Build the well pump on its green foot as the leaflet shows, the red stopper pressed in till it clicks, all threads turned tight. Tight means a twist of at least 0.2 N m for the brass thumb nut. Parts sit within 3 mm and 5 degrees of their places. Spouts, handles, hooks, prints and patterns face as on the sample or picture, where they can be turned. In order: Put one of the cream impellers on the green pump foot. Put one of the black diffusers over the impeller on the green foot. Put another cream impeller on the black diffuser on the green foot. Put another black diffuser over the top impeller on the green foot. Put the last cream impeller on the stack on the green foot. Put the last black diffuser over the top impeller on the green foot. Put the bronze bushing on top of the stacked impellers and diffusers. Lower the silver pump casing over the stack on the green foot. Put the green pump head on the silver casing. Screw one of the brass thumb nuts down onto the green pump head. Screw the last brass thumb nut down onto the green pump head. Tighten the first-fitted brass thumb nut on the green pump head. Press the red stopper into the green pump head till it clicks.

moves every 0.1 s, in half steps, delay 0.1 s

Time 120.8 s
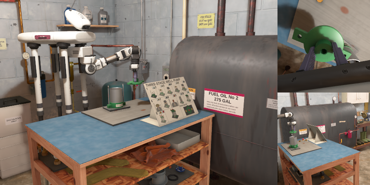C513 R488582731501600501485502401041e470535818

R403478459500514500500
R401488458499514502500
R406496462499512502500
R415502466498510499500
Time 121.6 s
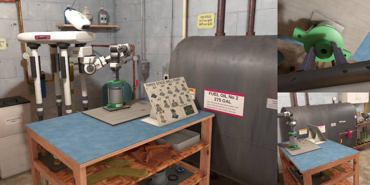C513 R455582718501600501470502405041e474530806

hold
hold
R499498502
R499504502
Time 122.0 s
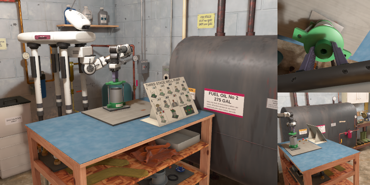C513 R455583718501600501470501404041e474531806

R499508502
R500508500
R500508500
R498508499
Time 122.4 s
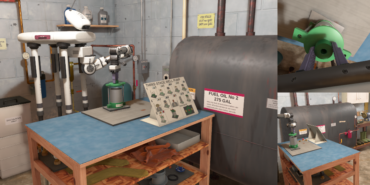C513 R455586718500600501470501404041e474532806

R497510500
R499512502
R500512500
R500510500
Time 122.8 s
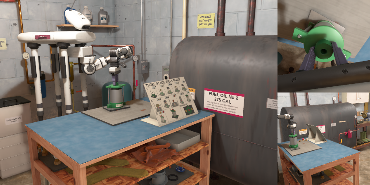C513 R455590718500600501470501404041e475534806

R500508500
R499506502
R497502500
hold
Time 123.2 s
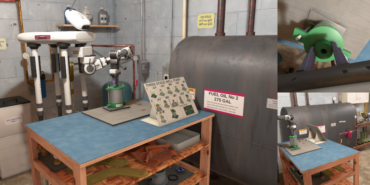C513 R455592718501600501470501404041e475535806

hold
hold
R500502500500500500512
hold
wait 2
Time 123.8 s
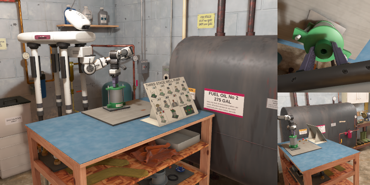C513 R455592718501600501470501404045e475535805

hold
hold
R502496501
R502486501
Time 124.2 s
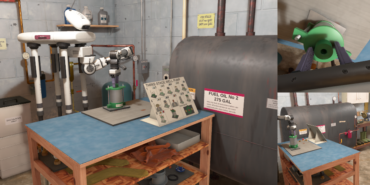C513 R455592718501600501470501405053e475535805

R506472502
R520456503500494500500
R542448504500484500500
R571462509500474500500e486482519
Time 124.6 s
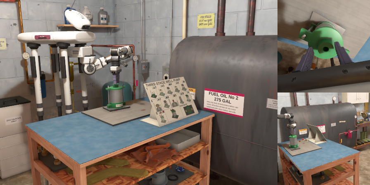C513 R461583719500600501478501402053e474532807

R594484511500468500500e488490519
R603510513500462500500
R602530512500458497500
R597548511500456497500
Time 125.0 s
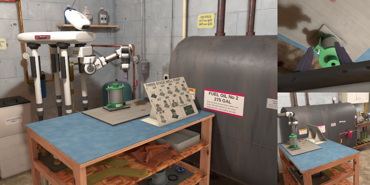C513 R483586721501600501507501400053e473532810

R593558510500454500500
R587566508500452500500
R582572507500452497500
R580574508500454497500
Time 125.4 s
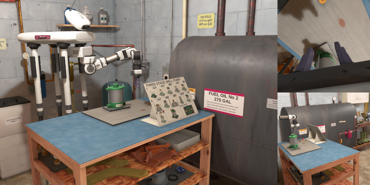C513 R501600723500600501540501409053e475538809

R581572509498456499500
R581574509498458499500
R578574506500460500500
R568570506500466500500
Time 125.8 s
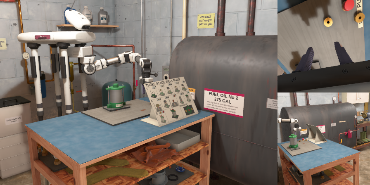C513 R516614725500600501564501423053e479546806

R556564505498474499500
R538548503498484499500
R520532500500492500500
R506516499501496498500
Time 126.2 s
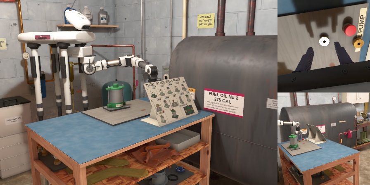C513 R525625726499600501574501433053e481552802

R500506500
R500500500
hold
R500502500500500500489
R500510500
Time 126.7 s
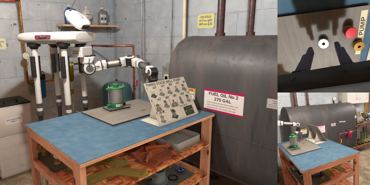C513 R525625726500600501574501433053e481553802

R500520500499500502500
R502528501
R502532501
R500528500
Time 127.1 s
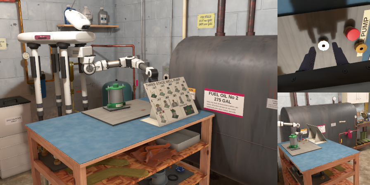C513 R525631726500600501574501433042e481556802

R500520500
R500510500
hold
hold
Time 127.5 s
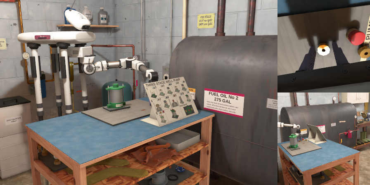C513 R525634726500600501574501433042e481557802

R500500500500500500480
hold
hold
hold
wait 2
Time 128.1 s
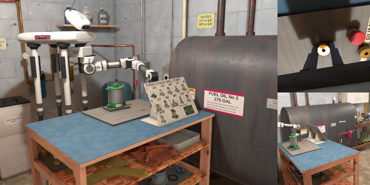C513 R525634726500600501574501433028e481557802

R498498499
R497486500
R493470500500496500500
R480452500500472500500
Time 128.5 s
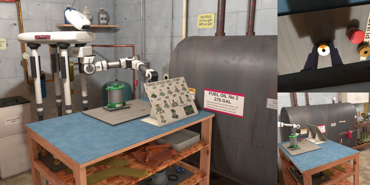C513 R525631726500600501575501434027e481555802

R463438502500446500500
R446430502500420500500
R434430500500402500500
R432436501502394501500
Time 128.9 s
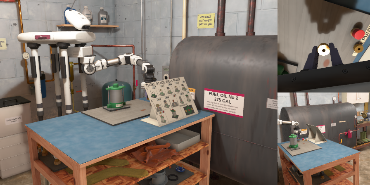C513 R514617726501600501598500482027e478544807

R433442499500394503500
R434446500499394502500e478456519
R436448502500392500500e483476522
R439448501500392500500e489492522
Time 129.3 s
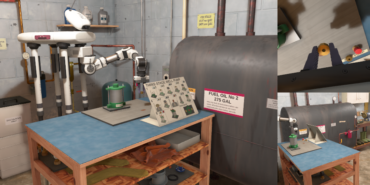C513 R500605726500600501582499557027e473535812

R439448501499392502500e491502521
R437448500500392503500e491494516
R436448502500392503500e490488510
R433444499502392501500e494494508
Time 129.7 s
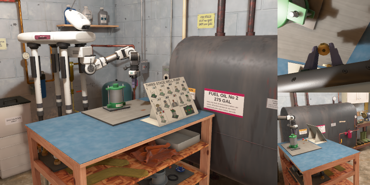C513 R487594727500600501517500599027e471533815

R429444501500394500500e490486507
R426452502500406500500e492488507
R429466501502420501500e498496503
R450492500500446503500e507516498
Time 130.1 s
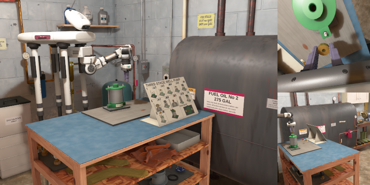C513 R471583727501600501450500587027e470532817

R476514499502470501500e508518499
R493514500500488500500
R497506500
hold
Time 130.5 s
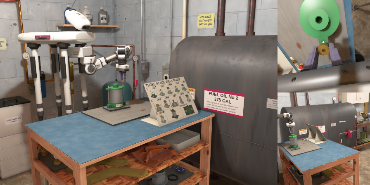C513 R468585727500600501439499579027e471534817

hold
R501506498
R501510498
R501512498
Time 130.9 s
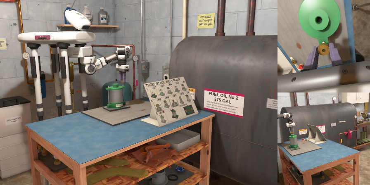C513 R468587727500600501439499579027e471534816

R500512500501500498500
R500514500
R500514500
R500512500
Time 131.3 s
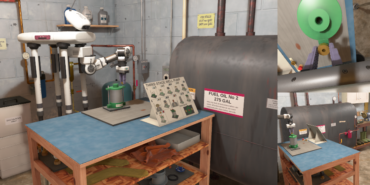C513 R468590727501600502439499579027e471535816

R500512500
R500510500
R500508500
R500504500
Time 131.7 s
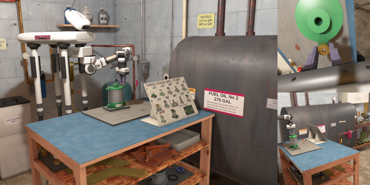C513 R468591727501600502439499579027e471536816

hold
hold
R500504500500544500500
R500504500500588500500
R500504500500606500500e516548495
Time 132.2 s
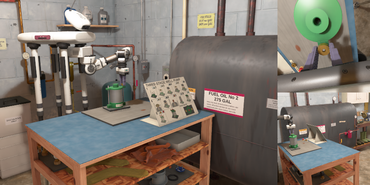C513 R468591727501600501457499590027e473539816

R500504500502608501500
R501504498502610501500
R501504498502610501500e506518495
R501504498502610501500e502504497
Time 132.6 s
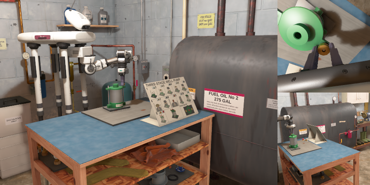C513 R468592727501600501534499594027e475546815

R501504498502610501500
R501504498503610500500e501498498
R501504498503610500500e500494500
R501504498500608500500
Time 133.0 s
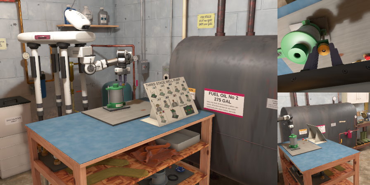C513 R468592727500600501591499541027e475547815

R501504498500610500500e498496499
R501504498501610498500
R500504497501610498500e497488500
R500504497503610500500
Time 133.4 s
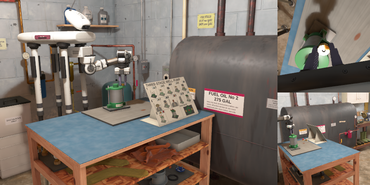C513 R468592727501600501593500464027e475546815

R498504499502610501500e502506497
R498504499502610501500e500498500
R498504499502608501500
R498504499502608501500e501502498
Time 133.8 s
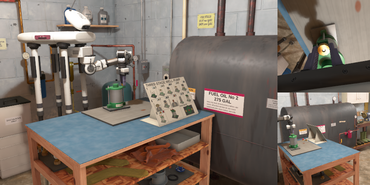C513 R468592727501600501539501408027e475547815

R498504499502610501500e498494499
R498504499502610501500
R500504500503610500500e501500498
R500504500503610500500e501496496
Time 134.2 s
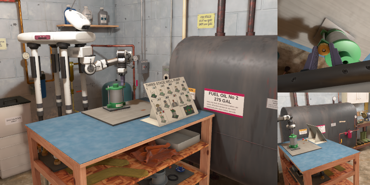C513 R468592727501600500461501408027e475548815

R500504500503610500500
R500504500503610500500
R500504500503602500500
R500504500503564500500
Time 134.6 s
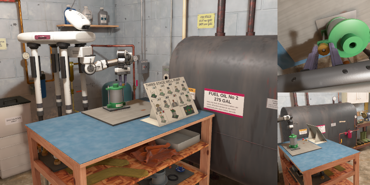C513 R468592727500600501404501471027e477553814

R500504500503526500500
hold
hold
R500502500500498500510
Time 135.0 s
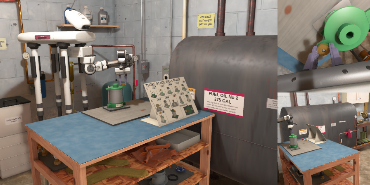C513 R468592727500600501402501482027e477553814

R500500500
R500500500501492498500
R500500500501480498500
R500500500500446500500
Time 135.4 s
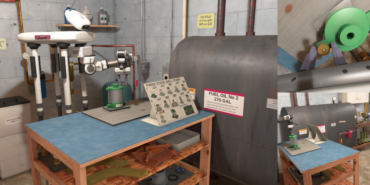C513 R468592727501600501405501470037e477552814

R500500500499412502500
R500500500500396500500
R500500500500392500500
R500500500498392499500
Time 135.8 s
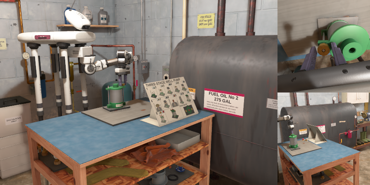C513 R468592727500600502443502418037e475546815

R500500500498392499500e484454508
R500500500500392500500
R500500500500392500500
R500500500498392499500
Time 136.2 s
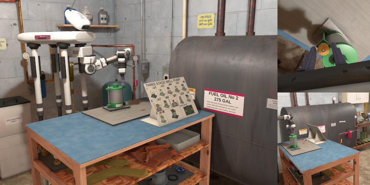C513 R468592727501600502529502404037e472536816

R500500500498392499500e495488504
R500500500497392500500
R500500500497392500500e499500502
R500500500500392500500e501502498
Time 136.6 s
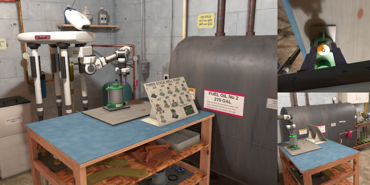C513 R468592727501600501584500445037e470533817

R500500500500392500500e504508498
R500500500498392499500e500502500
R500500500498392499500e502506501
R500500500500392500500e501502498
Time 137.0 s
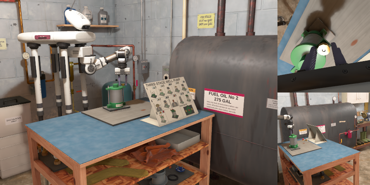C513 R468592727501600501598499522037e471534816

R500500500500392500500e497492500
R500500500498392499500e499498502
R500500500498392499500e499500502
R500500500500392500500e503506500
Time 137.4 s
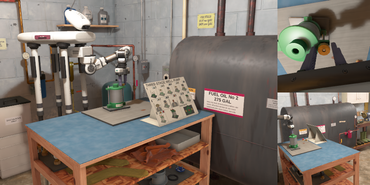C513 R468592727501600501553499585037e471534816

R500500500500392500500e497492500
R500500500498392499500e500502500
R500500500498392499500e499498502
R500500500500392500500e504508498
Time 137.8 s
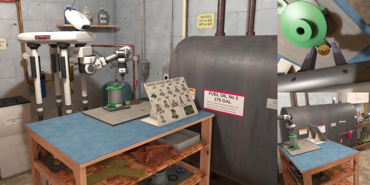C513 R468592727501600501466499594037e471534817

R500500500500392500500e500496497
R500500500500392500500
R500500500500398500500
R500500500500436500500
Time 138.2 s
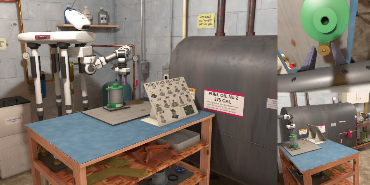C513 R468592727500600502415500552037e469529816

hold
R500500500500496500500
hold
hold
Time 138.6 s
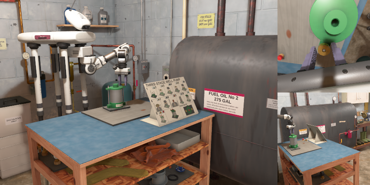C513 R468592727501600502409500542037e468527816

R500500500500502500485
R500500500500504500500
R500500500500510500500
R500500500500520500500
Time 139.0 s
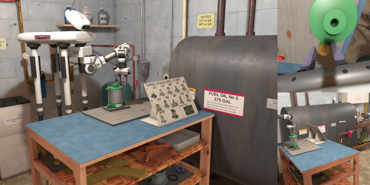C513 R468592727501600502412500547032e468528816

R500500500500552500500e513530502
R500500500500586500500
R500500500500604500500
R500500500500608500494
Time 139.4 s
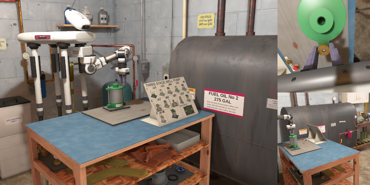C513 R468592727501600501448499585028e471535816

R500500500502608501500e518548496
R500500500502608501500
R501500498502608501500
R501500498500606500500
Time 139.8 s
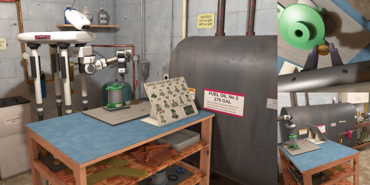C513 R468592727501600501525498597028e474544815

R501500498500606500500e504514498
R501500498500608500500e501504498
R501500498500608500500
R501500498500608500500e498496499
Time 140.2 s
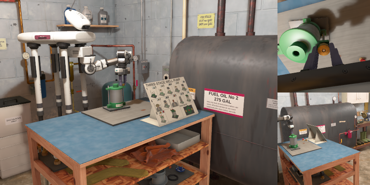C513 R468592727501600501586499551028e475548815

R501500498500608500500
R501500498500606500500e497490500
R501500498502606501500e498488499
R501500498501608498500
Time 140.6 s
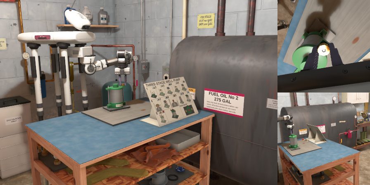C513 R468592727500600501597500475028e475546815

R501500498500608500500e498496499
R500500497502608501500
R498500499500608500500e501502496
R498500499502608501500e499492502
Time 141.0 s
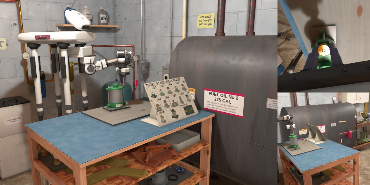C513 R468592727501600501549501413028e475548815

R500500500502606501500
R500500500502606501500e501500496
R500500500502608501500e498492499
R500500500503608500500
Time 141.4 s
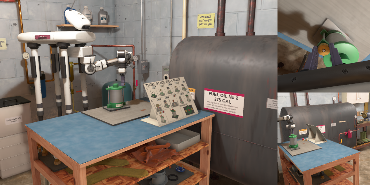C513 R468592727500600501473501404028e475547815

R500500500503608500500e500494500
R500500500503608500500e500494500
R500502500501608498500
R500500500501600498500
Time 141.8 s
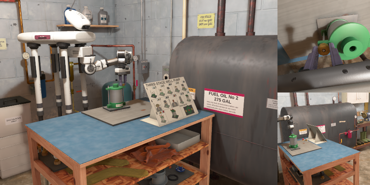C513 R468592727500600501408501461028e476549815

R500500500501564498500
hold
hold
hold
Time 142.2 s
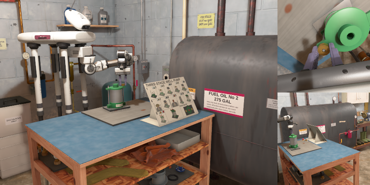C513 R468592727500600501402501479028e476552814

R500500500501500498510
R500500500501498498500
R500500500500492500500
R500500500500480500500
R502500501501444498500
R500500500501408498500
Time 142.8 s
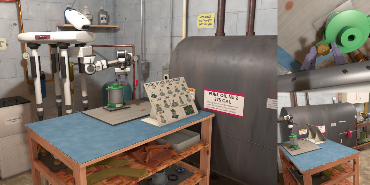C513 R468592727501600502413501451038e476550815

R500500500498392499500
R500500500498388499500
R500500500500388500500e485454506
R500500500500388500500
